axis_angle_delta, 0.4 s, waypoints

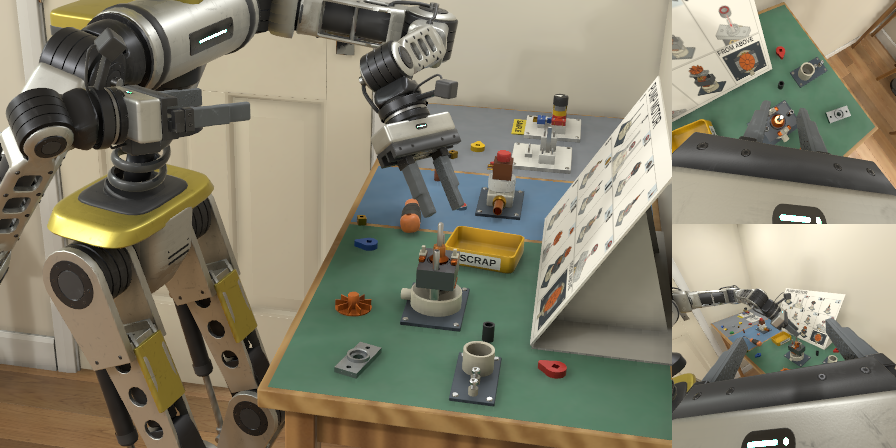R 295 -292 349, 51 86 -7, 85 -50 14, 110. L 492 -38 162, 56 -34 -75, -52 -85 0, 38. Base. Camera 944 -1324 753, -39 82 -42, 90 43 1

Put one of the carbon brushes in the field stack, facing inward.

left position: 0.0 0.0 0.9; rotation: -0.34 -0.94 0.03 0.1
base: 0.0 0.0 0.0
